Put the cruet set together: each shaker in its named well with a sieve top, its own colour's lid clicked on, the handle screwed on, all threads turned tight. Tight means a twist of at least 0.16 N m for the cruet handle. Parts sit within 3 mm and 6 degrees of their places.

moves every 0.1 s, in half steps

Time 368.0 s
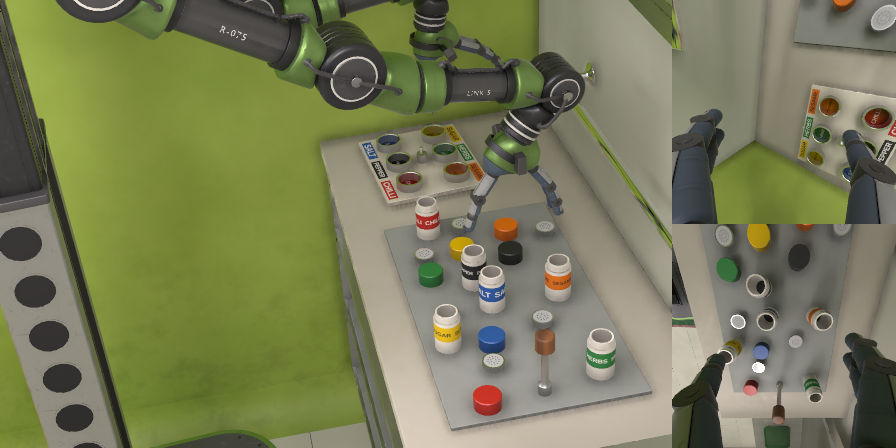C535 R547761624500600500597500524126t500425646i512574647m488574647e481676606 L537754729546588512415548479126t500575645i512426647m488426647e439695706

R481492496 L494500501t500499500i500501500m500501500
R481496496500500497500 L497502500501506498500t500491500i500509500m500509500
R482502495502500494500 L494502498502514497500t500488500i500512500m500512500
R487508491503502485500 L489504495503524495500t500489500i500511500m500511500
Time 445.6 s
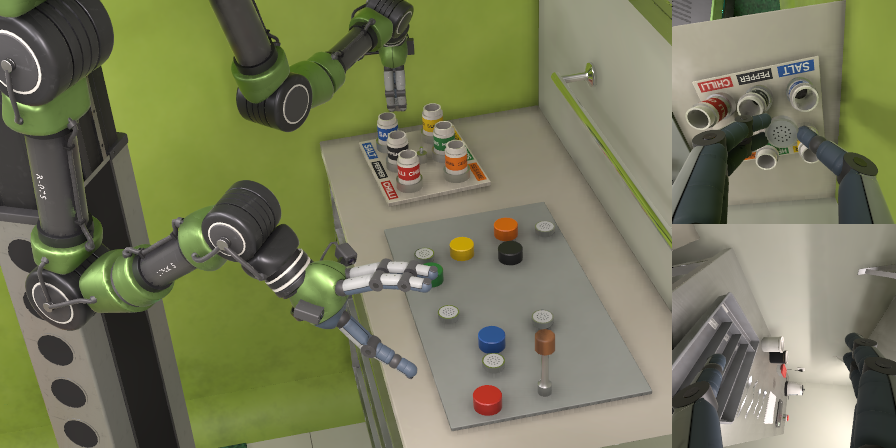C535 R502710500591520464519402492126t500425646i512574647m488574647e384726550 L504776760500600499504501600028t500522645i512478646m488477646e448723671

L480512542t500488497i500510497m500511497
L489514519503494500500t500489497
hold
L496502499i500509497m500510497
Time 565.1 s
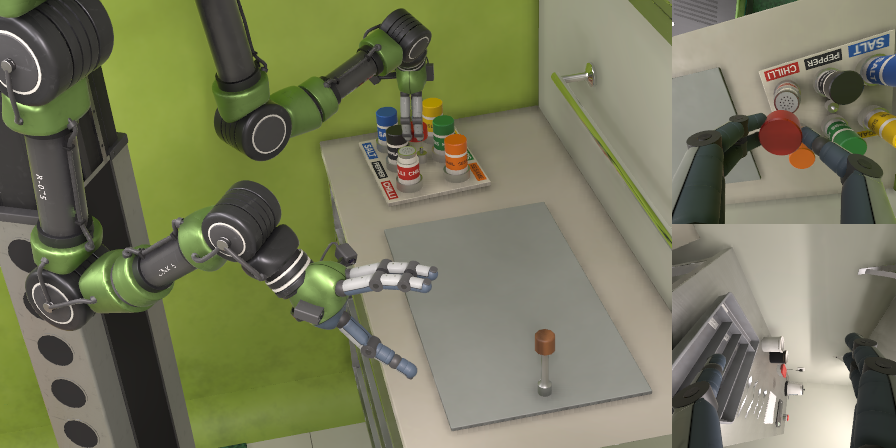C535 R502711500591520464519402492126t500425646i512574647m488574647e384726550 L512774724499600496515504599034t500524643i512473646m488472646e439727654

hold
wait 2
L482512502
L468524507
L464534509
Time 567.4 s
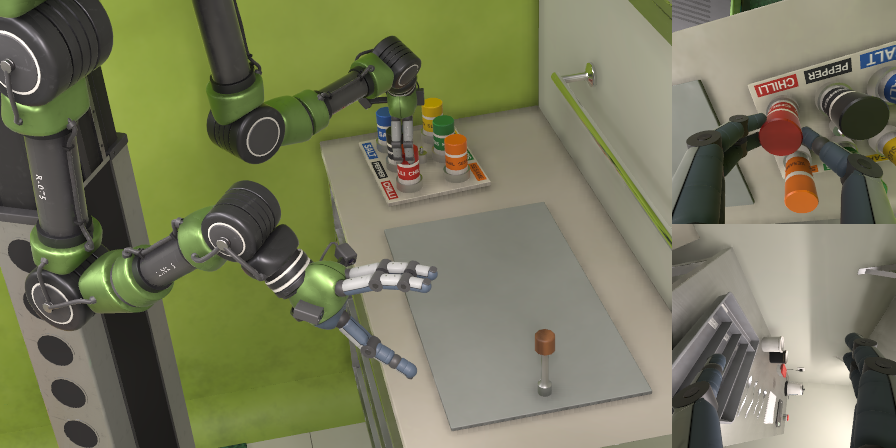C535 R502710499591520464519402492126t500425646i512574647m488574647e384726550 L507788726500600496515504599034t500524644i512474646m488472646e436727652

L497532498
hold
L497530498t500458475i500536484m500536485
hold
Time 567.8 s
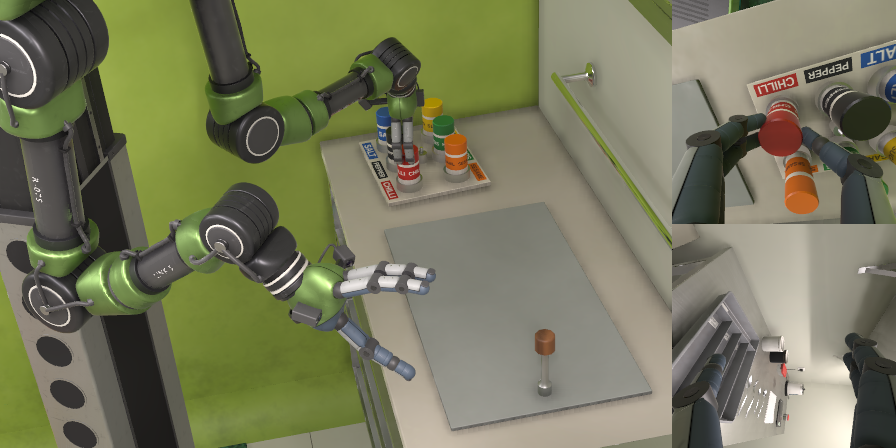C535 R501711499591520464519402492126t500425646i512574647m488574647e384726550 L507789726500600497515503599034t500524643i512473646m488472645e437727653

hold
L495528497
hold
L495520494t500478491i500521494m500521495
L495506494t500501500i500501500m500501500
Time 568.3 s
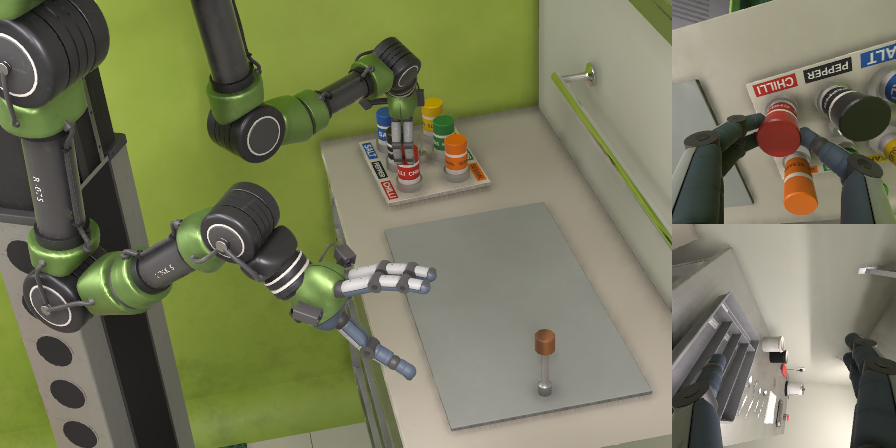C535 R502711499591520464519402492126t500425646i512574647m488574647e384726550 L507789726500600496515504599034t500523642i512472646m488470646e437727653

L496498495500502500500t500502500i500499500m500499500
L495498497t500502500i500498500m500498500
L495498497t500502500i500497500m500497500
Lt500507501i500495500m500494500
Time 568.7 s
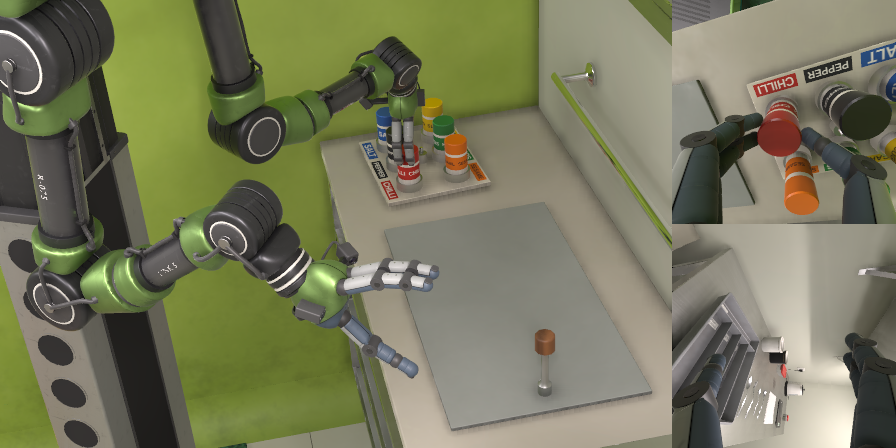C535 R502710500591520464519402492126t500425646i512574647m488574647e384726550 L507789726499600496516504599041t500526643i512469646m488468646e436727652

Lt500510502i500494500
Lt500509503i500496501m500497501
L498500499503500500500t500505502m500500501
L498500499507500500500t500502501
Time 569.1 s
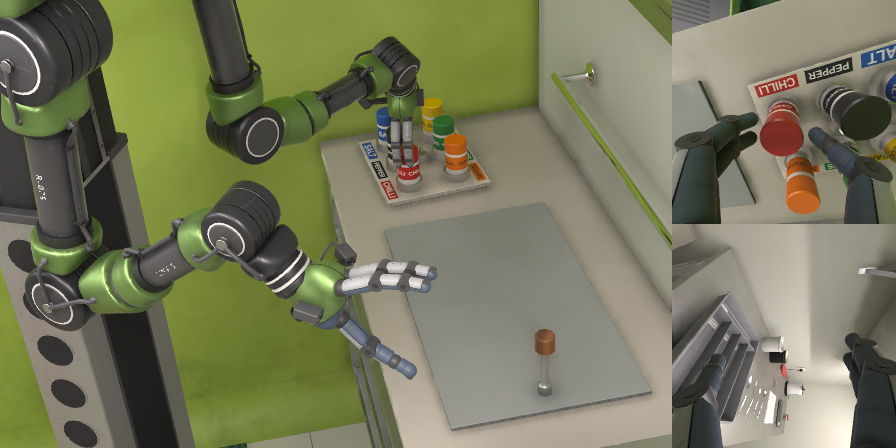C535 R502710500591520464519402492126t500425646i512574647m488574647e384726550 L507788726500600496516504599056t500536645i512464647m488463646e436727652

L497486498508500499500
L494458498506498499500
L498428489
L503406471500502500500
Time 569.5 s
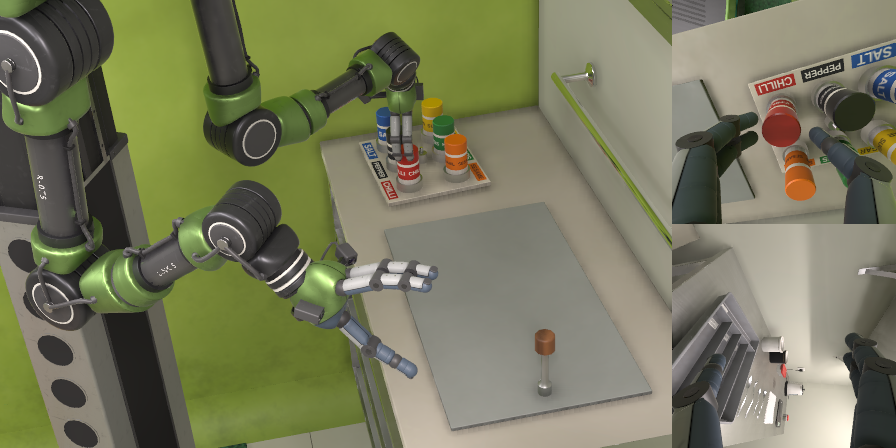C535 R502710500591520464519402492126t500425646i512574647m488574647e384726550 L507783726500600500515500599055t500537646i512464647m488464647e434727651

L514412439500510500500t500495500i500505500m500505500
L525440402500516500500
L533470377500520500500t500495500i500505500m500505500
L535488363500522500500t500499500i500501500m500501500
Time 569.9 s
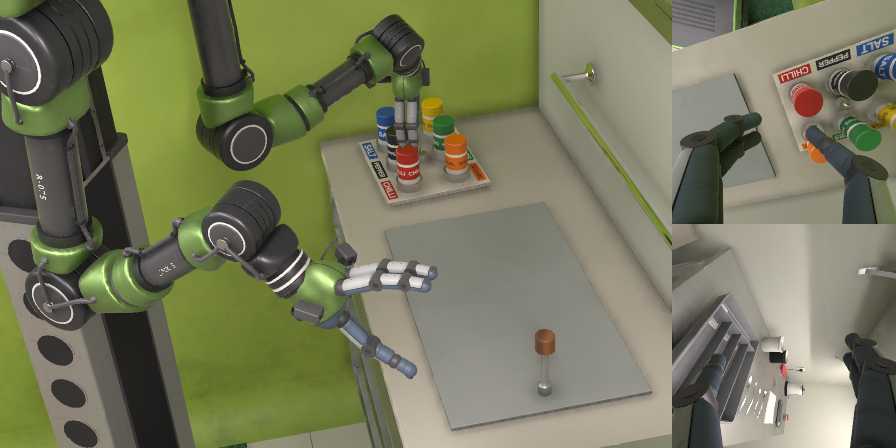C535 R502710500591520464519402492126t500425646i512574647m488574647e384726550 L510771713500600500522500598047t500532646i512468647m488468647e431727648

L537494360500522500500t500487497i500510498m500510498
L537496360498522499500t500498500i500503500m500503500
L538498358498524499500t500486496i500512497m500511497
L537498357497524500500t500504501i500498500m500498500
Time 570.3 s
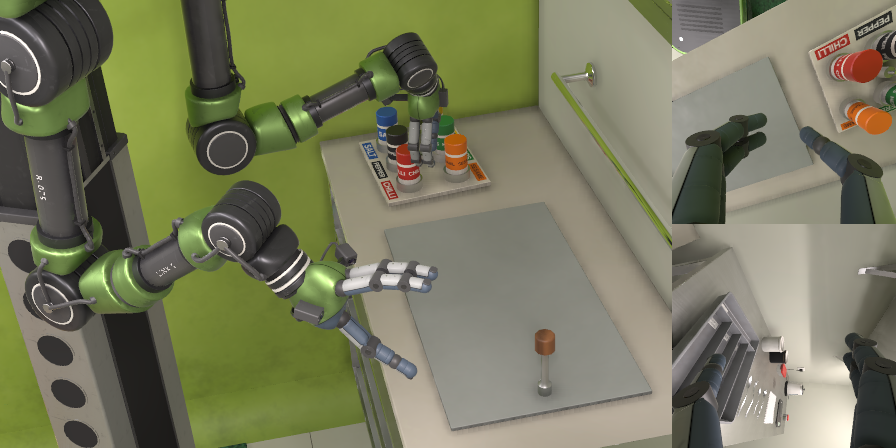C535 R502710500591520464519402492126t500425646i512574647m488574647e384726550 L517769689500600501535499594034t500525644i512474646m488474646e425727646

L538498358498524499500m500497501
L538496358498522499500
L538496358498522499500
L540496357497522500500
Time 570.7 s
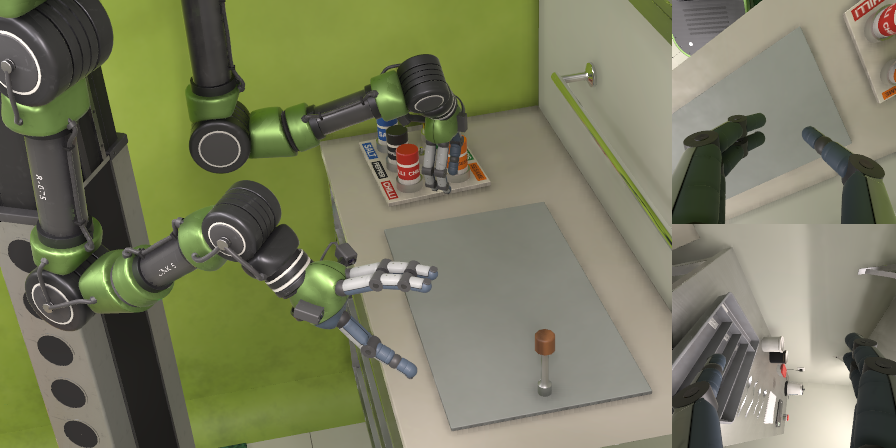C535 R502710500591520464519402492126t500425646i512574647m488574647e384726550 L524769666500600501547499588040t500529645i512472646m488472647e426727648

L540498357497524500500
L540498357499524502500i500500501
L538498358500524500500
L540496357498522499500
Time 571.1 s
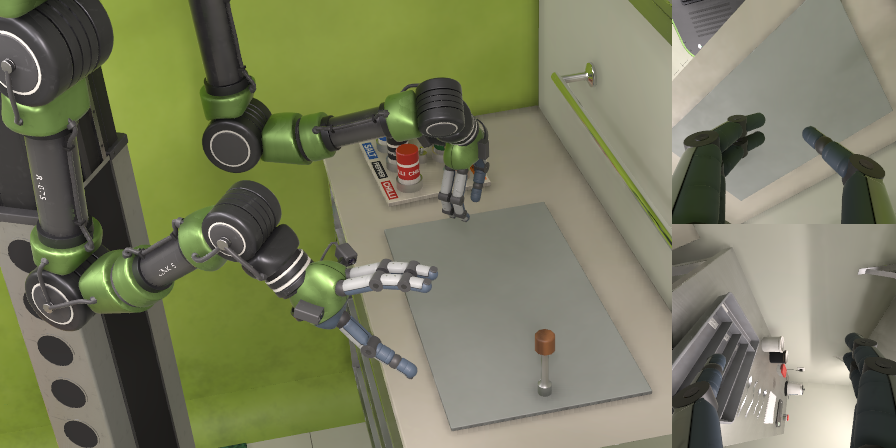C535 R502710500591520464519402492126t500425646i512574647m488574647e384726550 L531768643500600501558499581040t500529645i512471647m488472647e434727647

L537496357498522499500
L537496357498522499500
L537496357499524502500
L538496358497524500500
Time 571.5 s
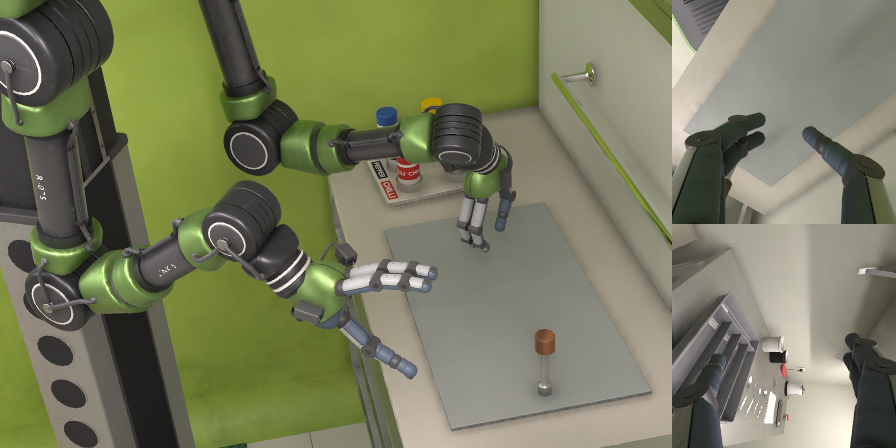C535 R502710500591520464519402492126t500425646i512574647m488574647e384726550 L537768619500600501568499573040t500529645i512472647m488472647e445726641

L538494358497524500500
L537494360498522499500
L536494359500522500500
L537496360500522500500
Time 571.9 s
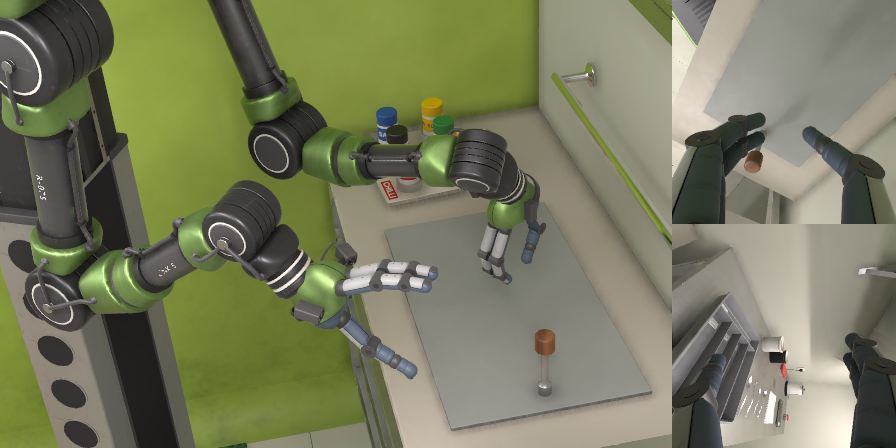C535 R502710500591520464519402492126t500425646i512574647m488574647e384726550 L544767595500600501578500563040t500529645i512472647m488472647e456722631

L534496368498522499500
L531500380498520499500
L522506406498516499500
L514516434498512499500
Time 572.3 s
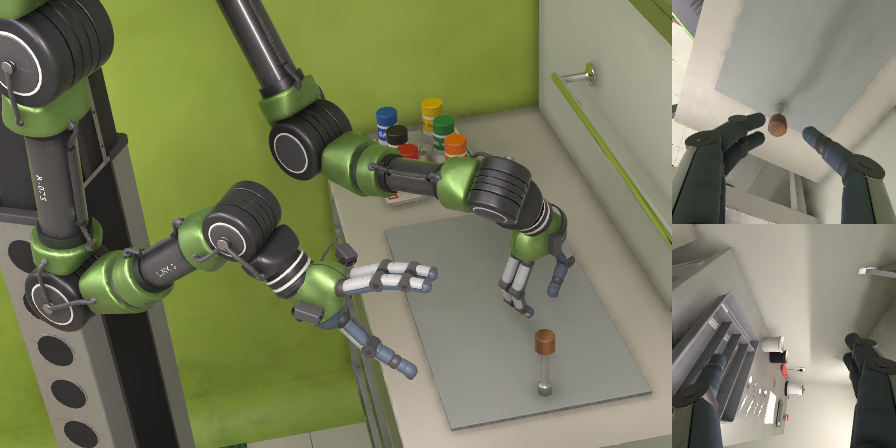C535 R502711500591520464519402492126t500425646i512574647m488574647e383726550 L550767575500600501585500553040t500529645i512472647m488472647e466716619

L508518464
L501514484
L499506494
hold
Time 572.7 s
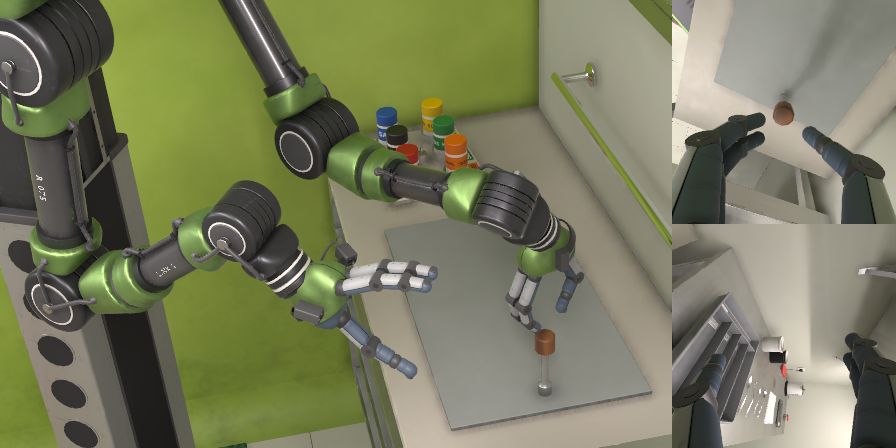C535 R502710500591520464519402492126t500425646i512574647m488574647e383726550 L552769570500600500586500551040t500529645i512472647m488472647e468714616

hold
hold
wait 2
L496520502
L497540505
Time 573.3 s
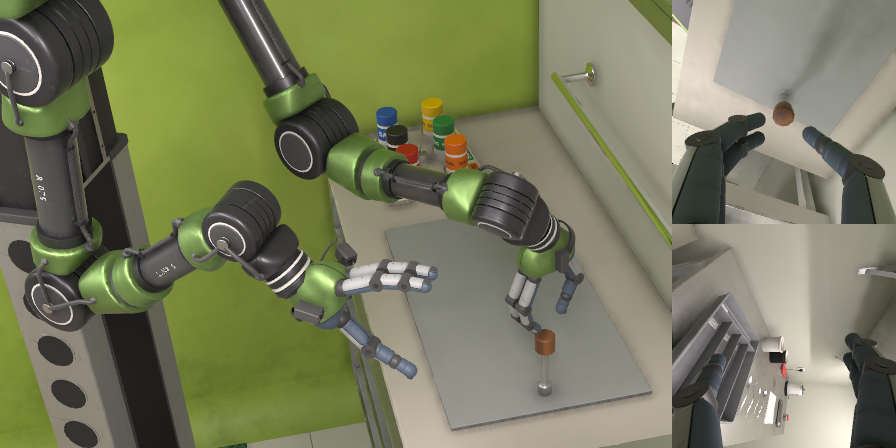C535 R502710500591520464519402492126t500425646i512574647m488574647e383726550 L552770570500600500586500551040t500529645i512472647m488472647e467714617

L497558505
L498560503t500496500i500505500m500505500
L498552499t500490500i500506500
L497538498t500496500m500505500
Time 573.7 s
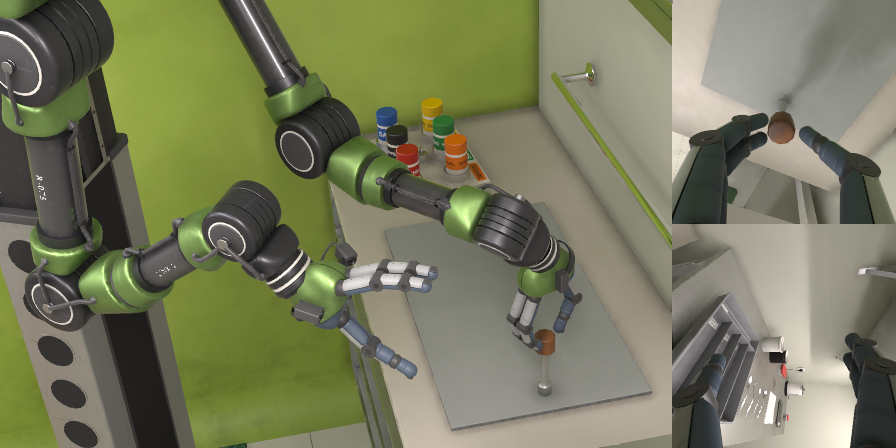C535 R502710500591520464519402492126t500425646i512574647m488574647e383726550 L552780571500600500586500551031t500523645i512476647m488475647e468714617

L497522498t500495500i500506500m500505500
L496510499t500497500i500505500m500505500
Lt500495499i500504499m500504499
Lt500481493i500515495m500515495
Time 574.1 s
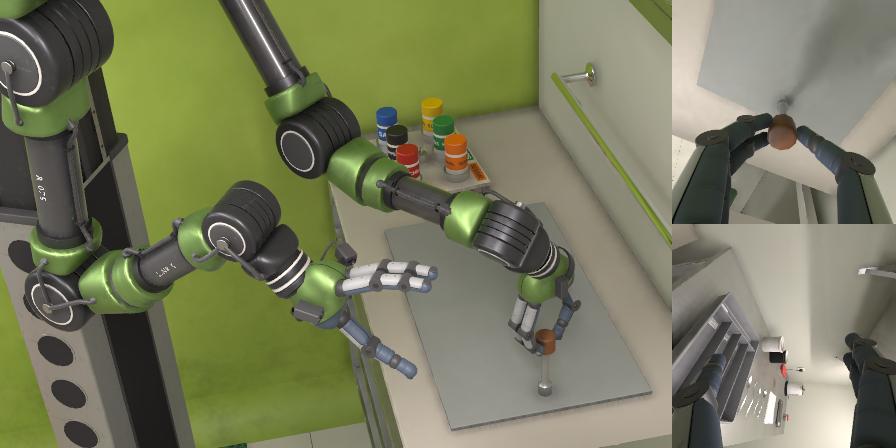C535 R502710500591520464519402492126t500425646i512574647m488574647e383726550 L552782571500600500586500551024t500521645i512480647m488479647e468714616

Lt500468482i500526488m500526488
Lt500466480i500528487m500529487
Lt500468482m500528488
Lt500470484
L497484500
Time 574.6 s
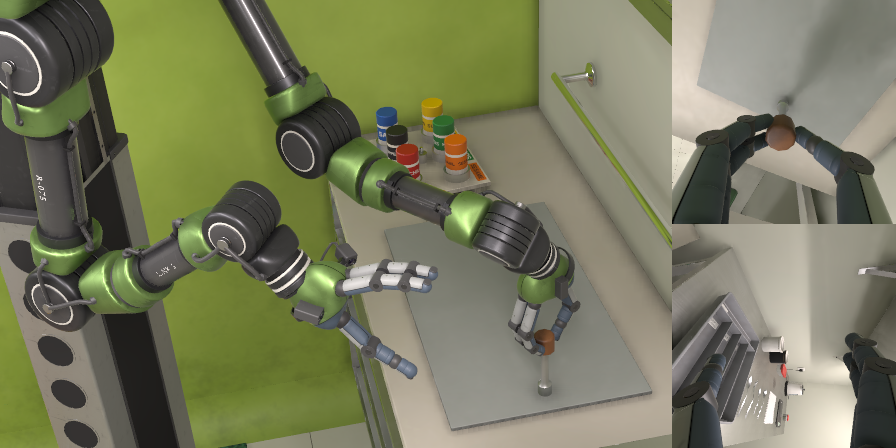C535 R502711500591520464519402492126t500425646i512574647m488574647e383726550 L552782571500600500586500551020t500518644i512481646m488480646e468714616

L497460505
L491446530500496500500
L481448572500488500500
L473464611500482500500
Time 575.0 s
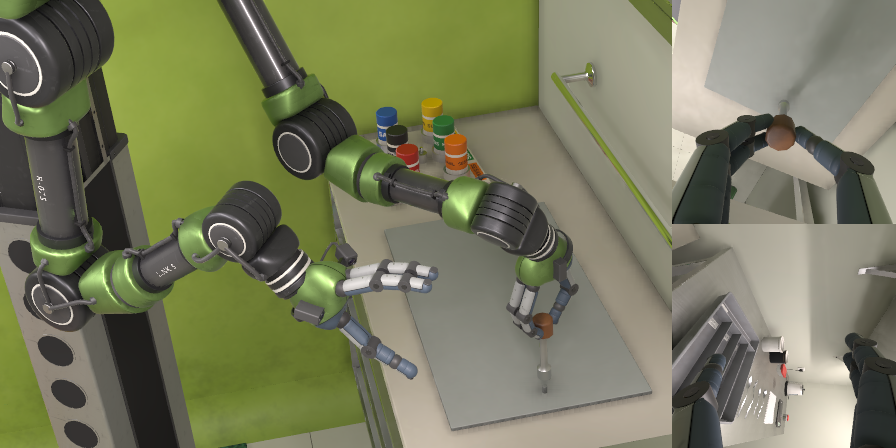C535 R502711500591520464519402492126t500425646i512574647m488574647e383726550 L551775575500600499585500553020t500518644i512481646m488480646e466716620

L467478633502478501500
L466486640502478501500
L466488640502478501500
L466490640500478500500
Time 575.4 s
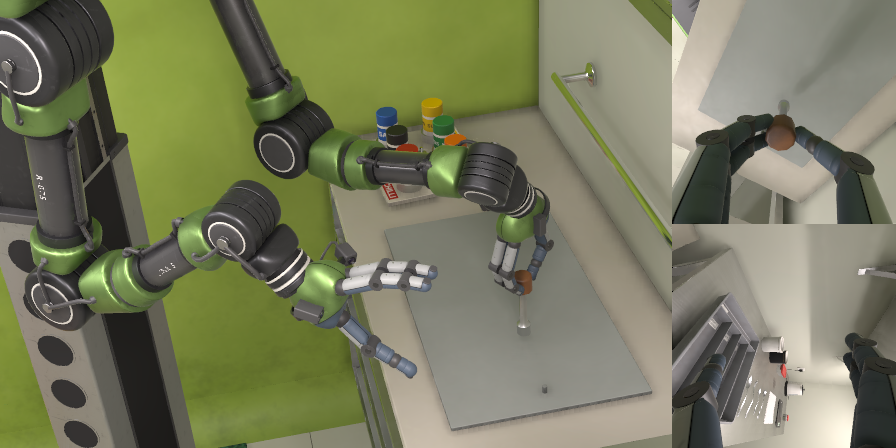C535 R502710500591520464519402492126t500425646i512574647m488574647e383726550 L546771598500600499577501563020t500518644i512481646m488480646e456722632

L467488638500478500500
L466490640502478501500
L467488641502478501500
L467490641502478501500
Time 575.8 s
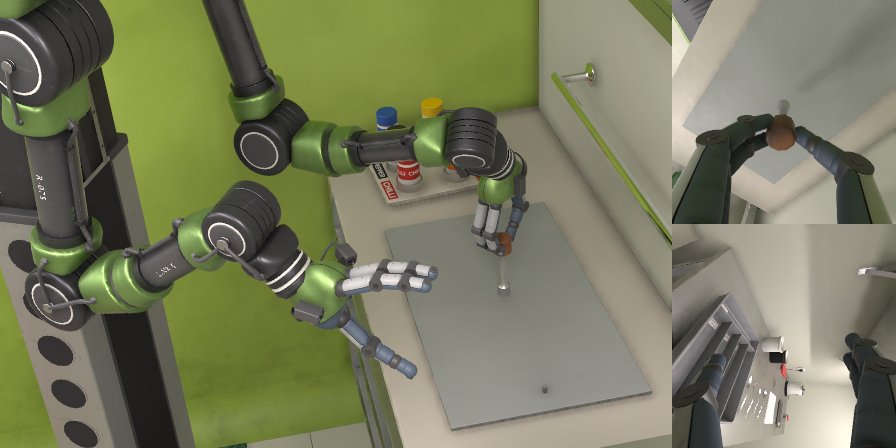C535 R502710500591520464519402492126t500425646i512574647m488574647e384726550 L541770622499600499569501573020t500518644i512481646m488480646e447726642

L467488641500478500500
L467490638500476500500
L467488638500476500500
L467490638502478501500
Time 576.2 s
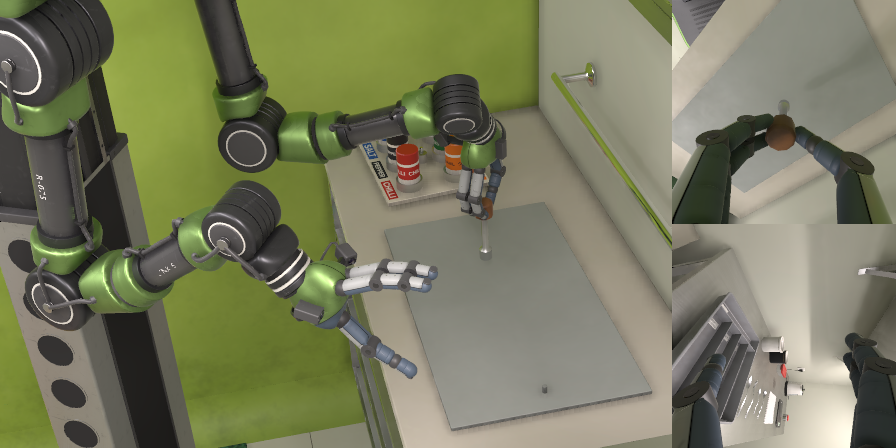C535 R502710500591520464519402492126t500425646i512574647m488574647e384726550 L536768646499600498558502581020t500518644i512481646m488480646e439727647

L466488640502478501500
L466490640502478501500
L467488641500478500500
L467488641500478500500
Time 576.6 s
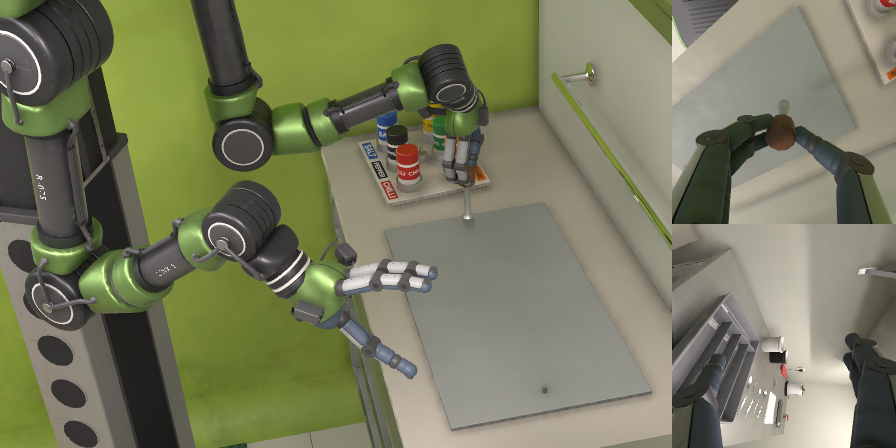C535 R502710500591520464519402492126t500425646i512574647m488574647e384726550 L531766670499600497547503588020t500518644i512481646m488480646e435727648

L466488640502478501500
L466488640502478501500
L467490641502478501500
L467488641500476500500t500471485
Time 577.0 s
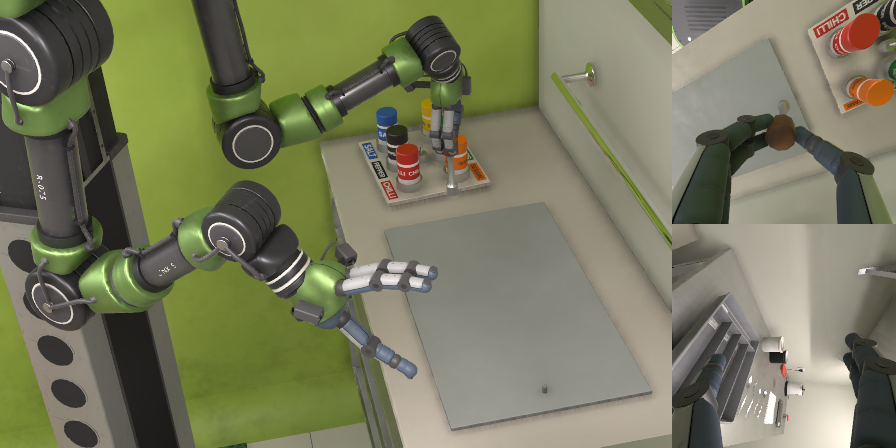C535 R502710500591520464519402492126t500425646i512574647m488574647e384726550 L526764693499600497536504593020t500518644i512481646m488480646e437727650

L467488641500476500500
L467488641502478501500
L467488641502478501500
L467488641502478501500
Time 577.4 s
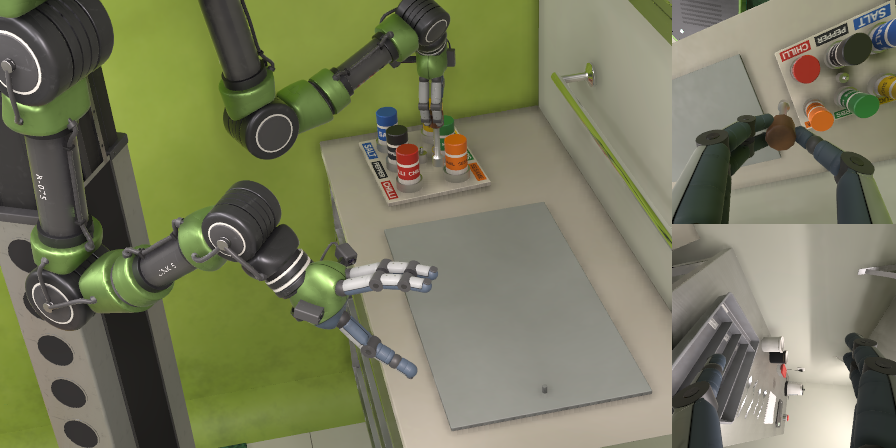C535 R502710500591520464519402492126t500425646i512574647m488574647e384726550 L521762717499600496523504597020t500518644i512481646m488480646e443726656

L467488638500478500500
L467492631501480498500
L470500619503480500500
L476510590503484500500
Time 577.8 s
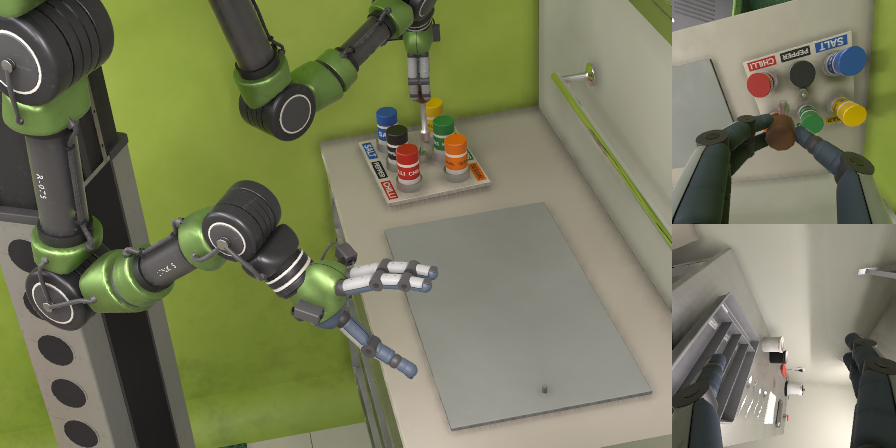C535 R502710500591520464519402492126t500425646i512574647m488574647e384726550 L516761740500600496511504599020t500518644i512481646m488480646e449724665

L484522557
L490524528
L494518508
L496506502
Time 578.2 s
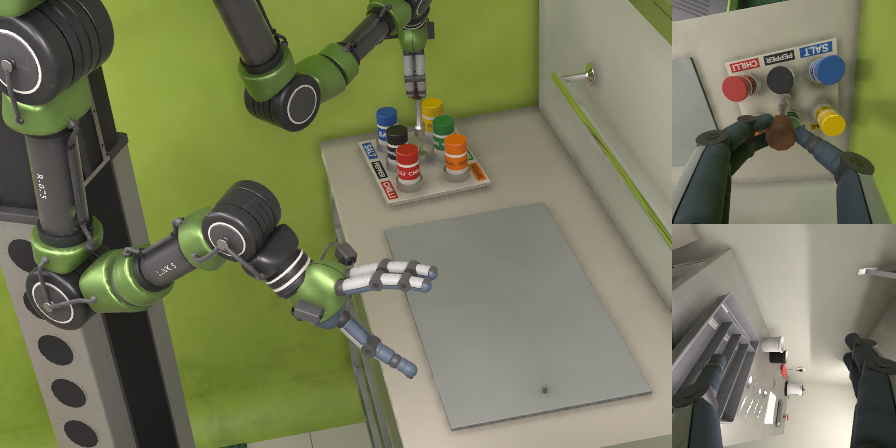C535 R502710500591520464519402492126t500425646i512574647m488574647e384726550 L514764748500600496507504600020t500518644i512481646m488480646e451723669

hold
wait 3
L497500498
hold
hold
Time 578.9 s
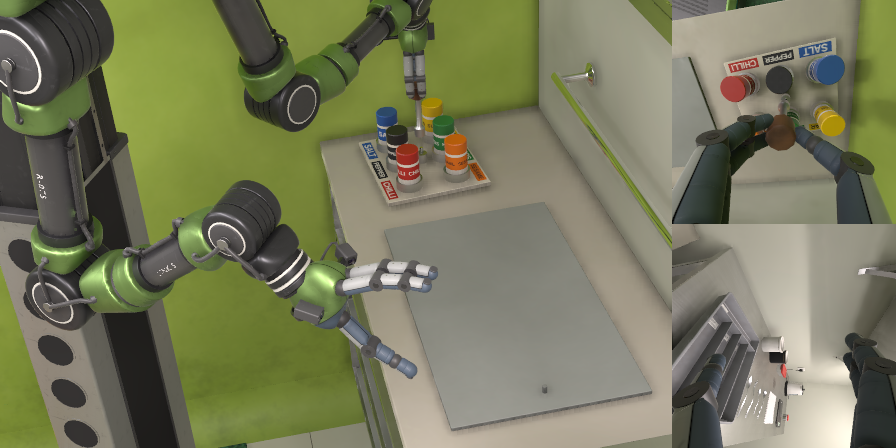C535 R502710500591520464519402492126t500425646i512574647m488574647e384726550 L514765748500600496507504600020t500518644i512481646m488480646e451723669

L496510499
L495520504
L495528504
L495530504
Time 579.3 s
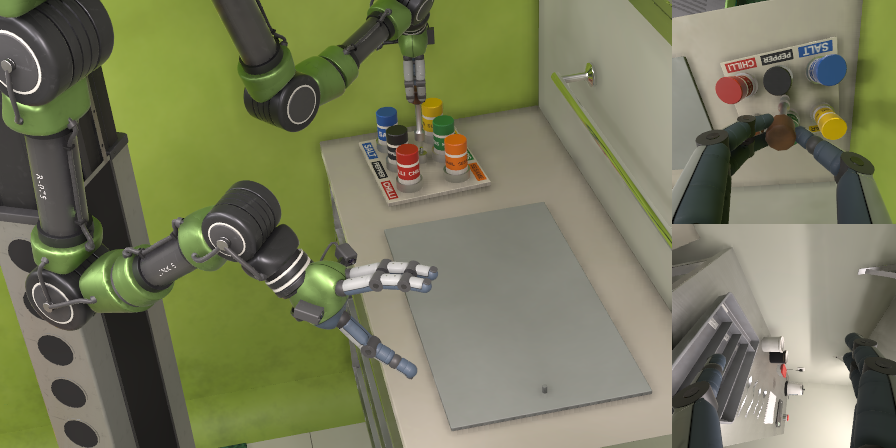C535 R502710500591520464519402492126t500425646i512574647m488574647e384726550 L514768749500600496507504600020t500518644i512481646m488480646e451723669

L497528500
L496526499
L497522498
L497518498
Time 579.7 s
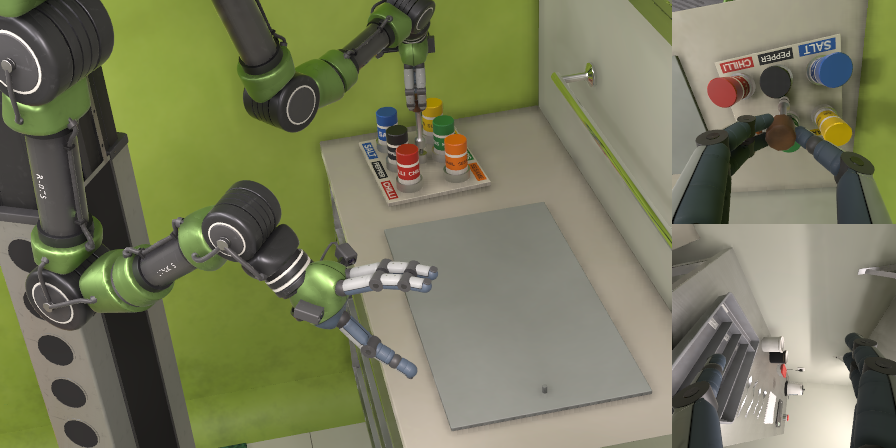C535 R502710500591520464519402492126t500425646i512574647m488574647e384726550 L514772749500600496507504600020t500518644i512481646m488480646e451723669

L497512498
hold
hold
hold
L497490498
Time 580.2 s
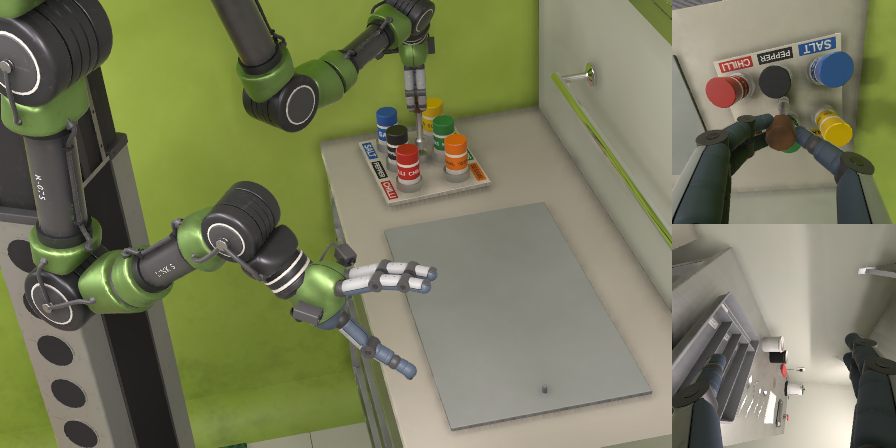C535 R502711500591520464519402492126t500425646i512574647m488574647e384726550 L514773749500600497507503600020t500518644i512481646m488480646e451723669

L497476498
L497466498i500528487m500528487
L498462496
L496466492
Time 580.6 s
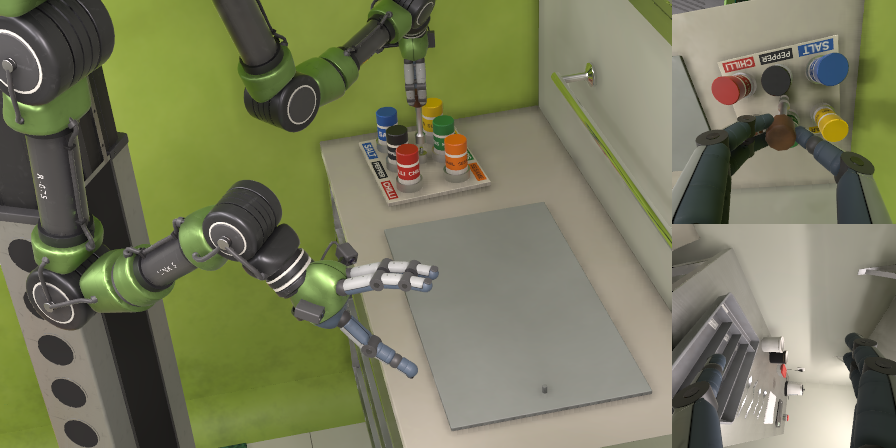C535 R502710500591520464519402492126t500425646i512574647m488574647e384726550 L514769749500600496507504600020t500518644i512481646m488480646e451723669

L496470492
L496480495
hold
hold
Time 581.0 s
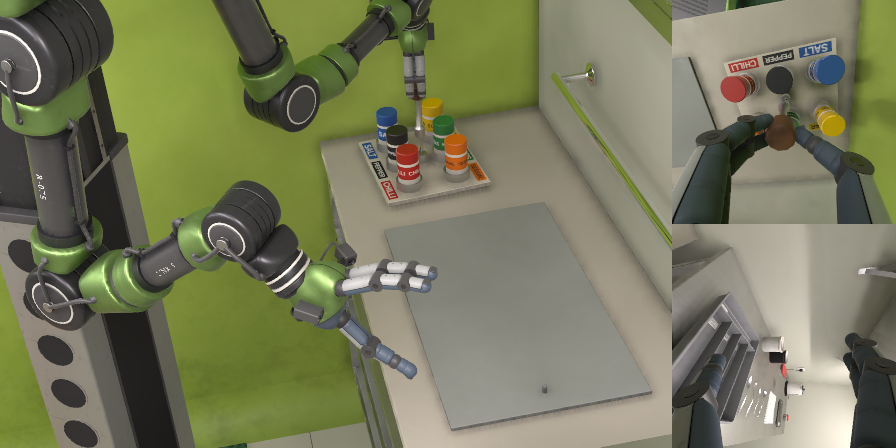C535 R502710500591520464519402492126t500425646i512574647m488574647e384726550 L514765748500600497507503600020t500518644i512481646m488480646e451723669

hold
hold
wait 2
L496510499
L496520502
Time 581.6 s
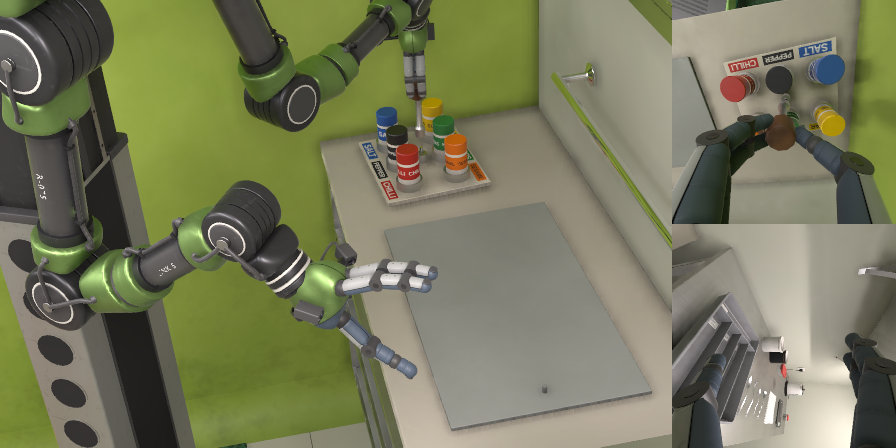C535 R502710500591520464519402492126t500425646i512574647m488574647e384726550 L514765748500600496507504600020t500518644i512481646m488480646e451723669

L495530504
L495530504
L496528502
L496526499
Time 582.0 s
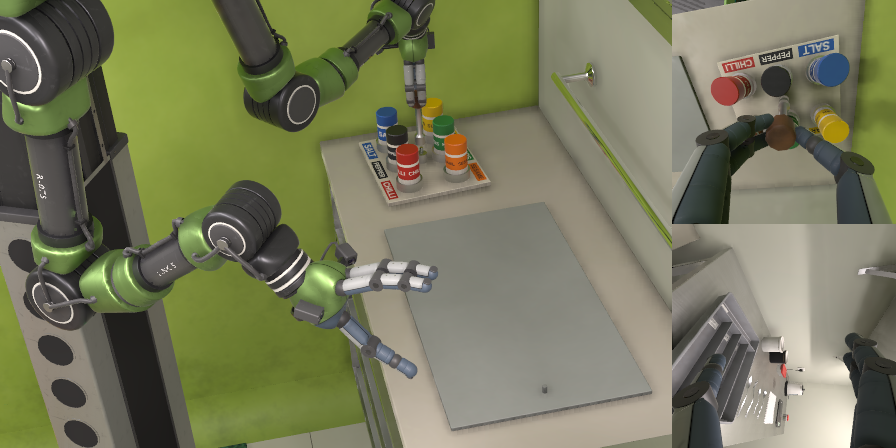C535 R502710500591520464519402492126t500425646i512574647m488574647e384726550 L514770749500600496507504600020t500518644i512481646m488480646e451723669

L497522498
L497518498
L497512498
L497506498
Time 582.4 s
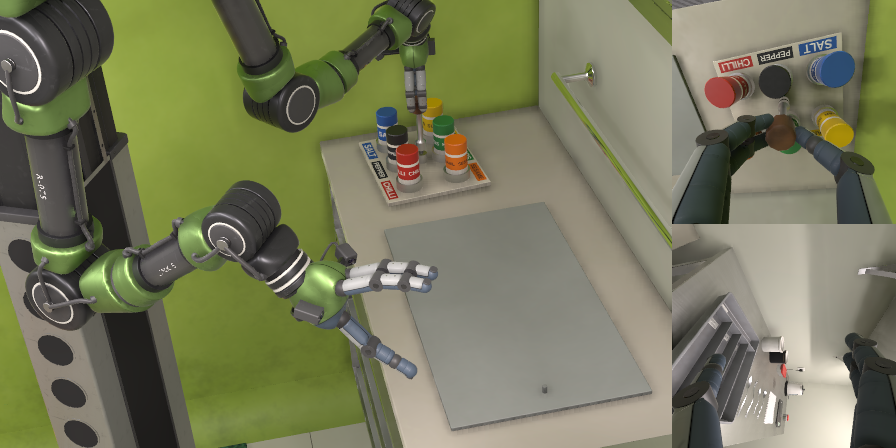C535 R502710500591520464519402492126t500425646i512574647m488574647e384726550 L514773749500600496507504600020t500518644i512481646m488480646e451723669

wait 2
L497502498
L497504498t500472486m500529486
L495506497503498500500
L496506495507500500500
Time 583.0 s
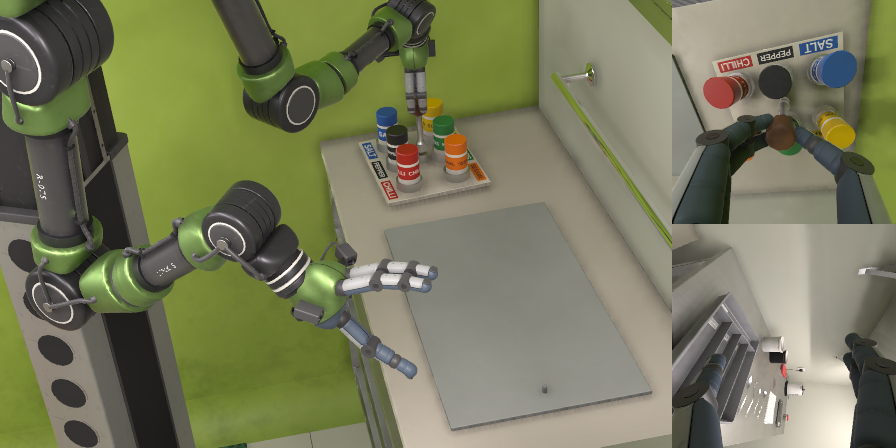C535 R502710500591520464519402492126t500425646i512574647m488574647e384726550 L514774749500600497506503600020t500518644i512481646m488480646e450723668

L496504495508506499500
L498502496506516499500
L495502497501542498500
L496502499500566500500t500477490i500521491m500522491
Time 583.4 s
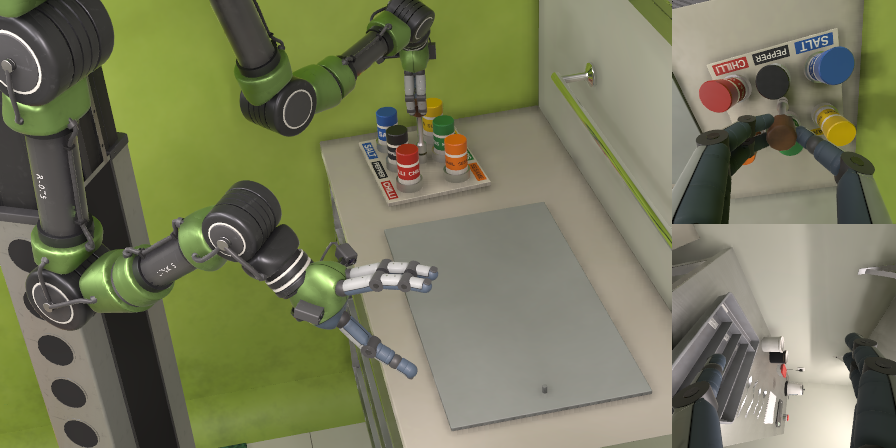C535 R502710500591520464519402492126t500425646i512574647m488574647e384726550 L515775748500600500515500599020t500519644i512481646m488480646e449724667

L496502499500560500500t500492498i500508498m500508498
Lt500501500i500499500m500499500
L494502498501508498500t500502500i500498500m500498500
L494502498500486500500t500503500i500497500m500497500
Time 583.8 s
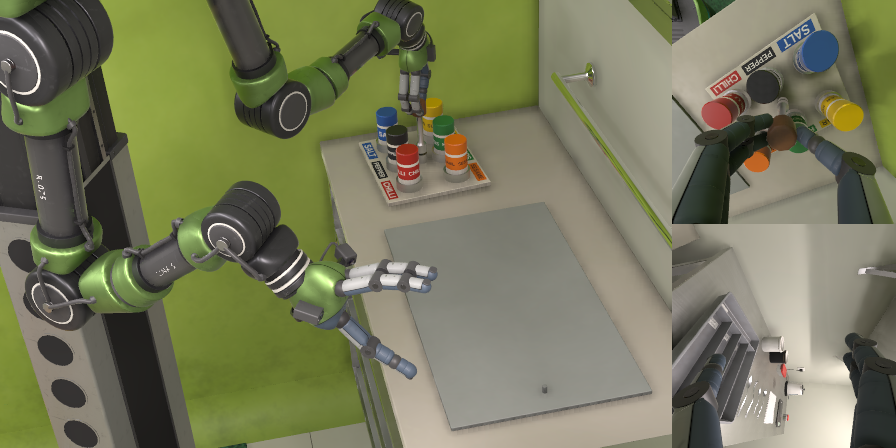C535 R502711500591520464519402492126t500425646i512574647m488574647e384726550 L515775748500600500540500592025t500521645i512480646m488478646e447724666

L494502498500448500500i500497500
L497500498500408500500m500498500
L497500498500376500500t500500499i500499500m500499500
L498498499500364500500m500500499
